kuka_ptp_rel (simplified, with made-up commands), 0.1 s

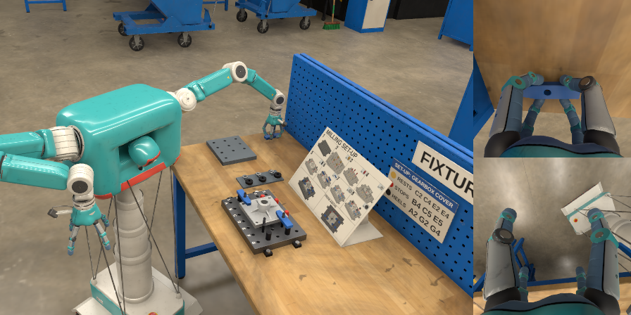R joints 123 101 -124 139 -79 73 133, 289 -360 166, -1 0 -100, -17 98 0, 126, tips 0 -73 123, 72 0 123, 0 72 123, -72 0 123. L joints 37 104 -100 58 -31 52 -127, 166 810 14, 0 0 -100, 41 -91 0, 39, tips 0 25 124, 26 0 123, 0 -27 124, -27 0 124. Torso joints 448. Base. Camera 1200 -866 1079, -51 68 -53, 77 63 6

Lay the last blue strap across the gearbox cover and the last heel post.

L: GRIP(23.7)
L: SET_thumb({thumb_x 0.0, thumb_y -2.9, thumb_z 0.4})
L: SET_index({index_x 2.2, index_y 0.0, index_z 0.2})
L: SET_middle({middle_x 0.0, middle_y -1.7, middle_z -0.7})
L: SET_ring({ring_x 2.6, ring_y 0.0, ring_z -0.7})
